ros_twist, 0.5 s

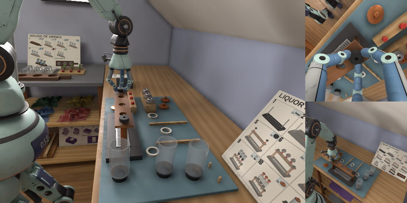R 364 122 168, 0 0 -100, 95 30 0, 25, tips 0 -20 146, 20 8 146, -13 14 145. Base. Camera 328 -634 449, 21 89 -41, 98 -20 7

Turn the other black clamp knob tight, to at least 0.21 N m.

twist: {linear: {x: -0.001, y: 0.003, z: 0.002}, angular: {x: 0.00, y: 0.00, z: 0.93}}
gripper: {position: 0.034}
thumb: {thumb_x: 0.000, thumb_y: -0.023, thumb_z: 0.006}
index: {index_x: 0.030, index_y: 0.013, index_z: 0.009}
middle: {middle_x: -0.020, middle_y: 0.019, middle_z: 0.009}
cmd_vel: {linear: {x: 0.000, y: 0.000}, angular: {z: 0.000}}
